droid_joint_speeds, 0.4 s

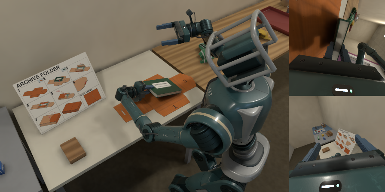R joints 68 37 -27 131 -122 67 28, 444 -67 471, 71 70 -7, 71 -70 10, 110. L joints 49 -1 -29 49 -89 88 6, 516 -81 79, -30 -89 -34, -10 -33 94, 22. Torso joints 340. Base. Camera -117 800 1098, 44 -56 -70, -81 -59 -3

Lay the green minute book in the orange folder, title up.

[0.00, 0.00, 0.00, 0.00, 0.00, 0.00, 0.00, 0.00, 0.01, -0.01, 0.00, -0.05, 0.00, 0.00, -0.04, 1.00, 0.000, 0.000, 0.000, 0.000]
